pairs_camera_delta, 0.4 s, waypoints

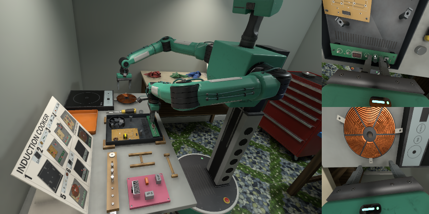R -301 -157 1374, -12 86 50, -91 11 -41, 80. L -57 72 1061, -11 86 50, -25 -51 82, 22. Base. Camera 661, 12 -86 -50

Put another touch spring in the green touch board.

R: position x=+0 y=+0 z=+0 | L: position x=-3 y=-28 z=-40 rotation rx=+0.5 ry=-2.5 rz=-1.3
